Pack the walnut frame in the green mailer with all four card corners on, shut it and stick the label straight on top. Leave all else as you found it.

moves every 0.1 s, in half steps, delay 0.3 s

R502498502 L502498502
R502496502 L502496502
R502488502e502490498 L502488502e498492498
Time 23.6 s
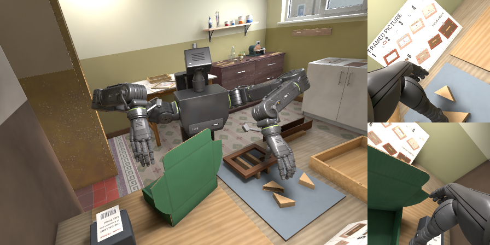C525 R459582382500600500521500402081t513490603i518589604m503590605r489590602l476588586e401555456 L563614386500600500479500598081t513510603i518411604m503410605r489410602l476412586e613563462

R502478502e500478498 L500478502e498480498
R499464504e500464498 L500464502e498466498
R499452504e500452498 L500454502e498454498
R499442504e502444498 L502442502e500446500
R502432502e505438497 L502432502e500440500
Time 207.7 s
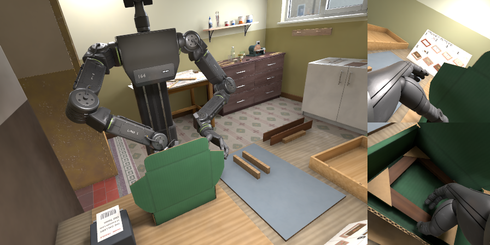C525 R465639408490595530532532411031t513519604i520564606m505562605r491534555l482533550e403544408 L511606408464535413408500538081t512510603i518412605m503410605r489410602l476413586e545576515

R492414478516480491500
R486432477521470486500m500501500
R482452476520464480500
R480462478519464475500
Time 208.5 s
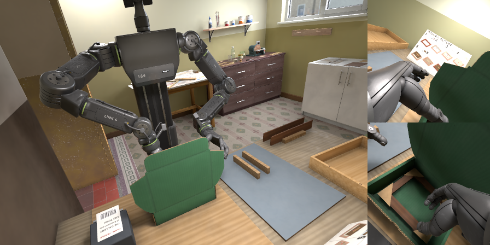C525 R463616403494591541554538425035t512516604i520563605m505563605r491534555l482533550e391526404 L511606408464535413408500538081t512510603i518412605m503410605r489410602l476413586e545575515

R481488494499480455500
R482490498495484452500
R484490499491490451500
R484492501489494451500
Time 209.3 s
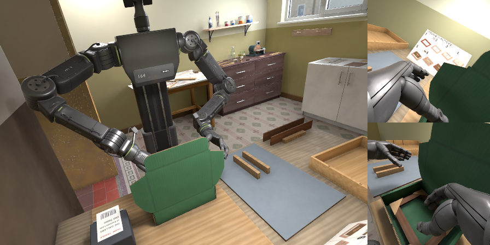C525 R459611400527586543581503441035t512516604i520563605m505563605r491534555l482533550e371529411 L511606408464535413408500538081t512510603i518412605m503410605r489410602l476413586e545575515

R499484506473520462500
R505480507470526467500
R509476506469530471500
R513470505468532477500
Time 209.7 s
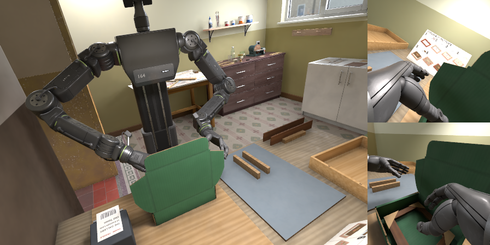C525 R458610400550581531575477439035t512516604i520563605m505563605r491534555l482533550e360543424 L511606408464535413408500538081t512510603i518412605m503410605r489410602l476413586e545575515

R518466504469534482500
R522462502468536487500
R526460501467538491500e510520510
R529458500466538495500
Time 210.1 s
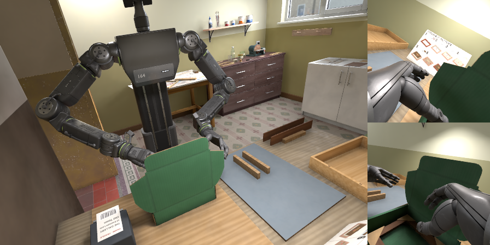C525 R460606399565576508560456433035t512516604i520563605m505563605r491534555l482533550e355554437 L511606408464535413408500538081t512510603i518412605m503410605r489410602l476413586e545575515

R529456498467538502500
R529454498469538504500
R531452496470538508500
R532452494469538510500
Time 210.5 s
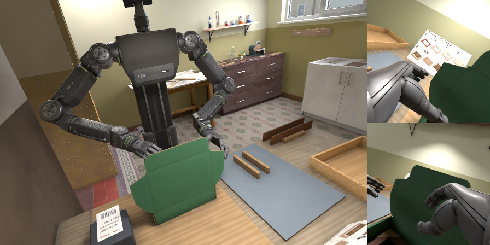C525 R464599398567572480544441432035t512516604i520563605m505563605r491534555l482533550e356557440 L511606408464535413408500538081t512510603i518412605m503410605r489410602l476413586e545575514

R532450492471538515500
R532450492470540516500
R530450492472538517500
R530454494474534517500
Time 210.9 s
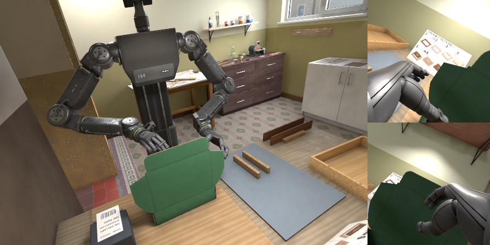C525 R469592396557569455532431435035t512516604i520563605m505563605r491534555l482533550e361562439 L511606408464535413408500538081t512510603i518412605m503410605r489410602l476413586e545575514

R525460495481528515500
R519470496485522511500e552530506
R511480498491514506500e535522511
hold
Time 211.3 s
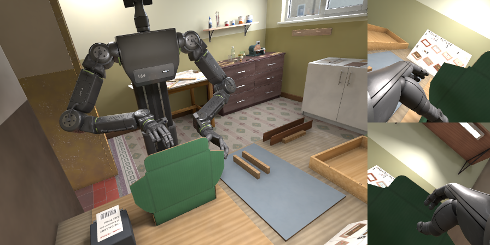C525 R473584394539565435527424440035t512516604i520563605m505563605r491534555l482533550e372569438 L511606408464535413408500538081t512510603i518412605m503410605r489410602l476413586e545575514

hold
hold
hold
hold
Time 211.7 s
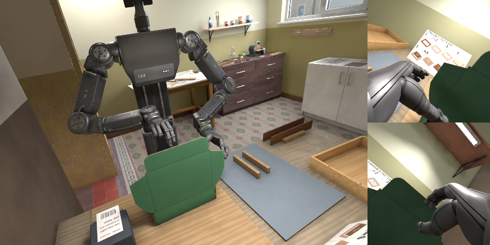C525 R475581393531563429525422442035t512516604i520563605m505563605r491534555l482533550e379573439 L511606408464535413408500538081t512510603i518412605m503410605r489410602l476413586e545575514

hold
Rt500498500i500502500m500501500
Rt500491501i499510501m500507501r500499508l501499503
Rt500482501i498516501m499516501r499506530l502498516
Rt500478499i498521499m498521501r498533545l498515536
Rt500482498m498520499r498555536l494545536
Ri499509498r499544518l492553519
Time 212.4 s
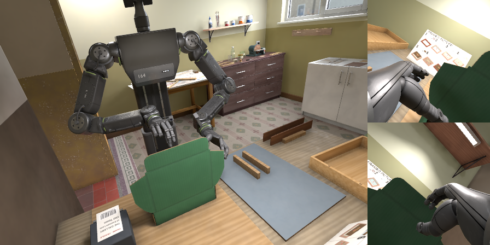C525 R475581393531563429525422442040t512513605i520566606m505565605r491533557l482533551e379573440 L511606408464535413408500538081t512510603i518412605m503410605r489410602l476413586e545575514

Rr500528501l494540500
Rr500511499l500515495
Ri500501500r500506499l501507496
hold
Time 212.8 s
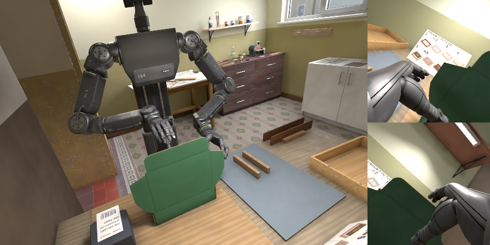C525 R475581393531563429525422442081t512491604i518587605m503588606r489579604l477569592e379573440 L511606408464535413408500538081t512510603i518412605m503410605r489410602l476413586e545575514

hold
hold
hold
hold
hold
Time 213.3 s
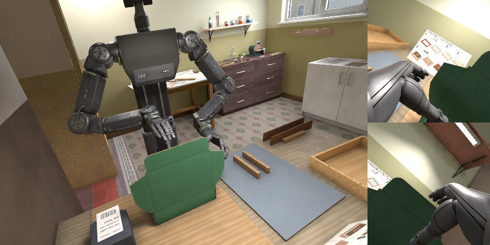C525 R475581393531563429525422442081t512490603i518588605m503590605r489590602l477585587e379573440 L511606408464535413408500538081t512510603i518412605m503410605r489410602l476413586e545575514

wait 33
R507498483502500500500
R517496465505500503500
R529494438507502504500
R536494424511502504500 L500500502
R536500422513502505500
R533510427513500507500
R525522444513500507500
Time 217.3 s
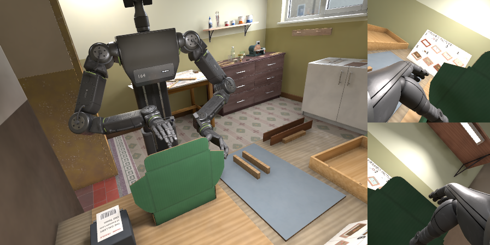C525 R477581388530565430526424440081t512490603i518588605m503590605r489590602l477585587e382573437 L511606408464535413408500538081t512510603i518412605m503410605r489410602l476413586e545575514

R516532458509500504500
R509530475496500497500
R504522489483500493500
R500514498470500488500
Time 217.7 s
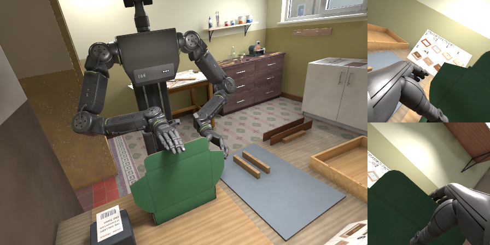C525 R483582376527571435528429435081t512490603i518588605m503590605r489590602l477585587e389571431 L511606408464535413408500538081t512510603i518412605m503410605r489410602l476413586e545575515

R499508504462500484500
R496506509459500482500
R493508515459500482500
R492514519457500481500l499502499
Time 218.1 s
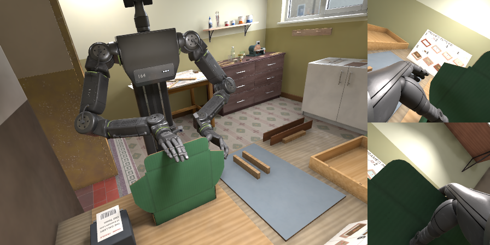C525 R484586372529566431526425439081t512490603i518588605m503590605r489590602l477585587e391572432 L511606408464535413408500538081t512510603i518412605m503410605r489410602l476413586e545575515

R490520520457500481500t501502501l499502499
R492528521457498479500
R490534520459498482500t501503501
R492544521467498483500l500498501
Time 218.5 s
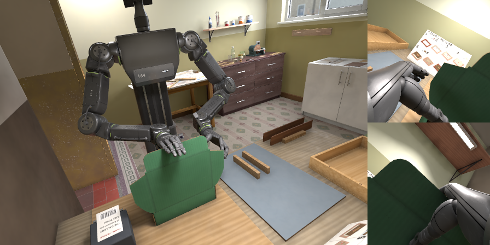C525 R483586374534547418518412457081t512488603i518588604m503590605r489590602l477588586e391575436 L511606408464534413408500538081t512510603i518412605m503410605r489410602l476413586e545575515

R492550519472500486500t500501500l500497502e534520523
R495552513480500490500t500499500e539522530
R496550507483500493500i500499501l500498502e543522531
R497536504e536516525
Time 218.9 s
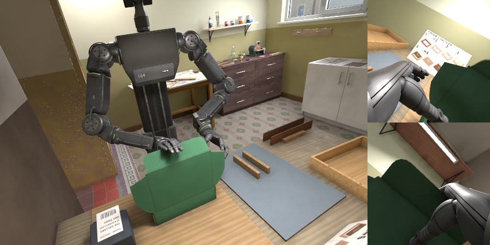C525 R482589377538525411510403477081t513491604i518590604m503590605r489590602l476590584e394577439 L511606408464535413408500538081t512510603i518412605m503410605r489410602l476413586e545576514

R498518502e520512520
R500484502504500501500l500499501e492508521
R498456500511500504500
R501432494519500508500
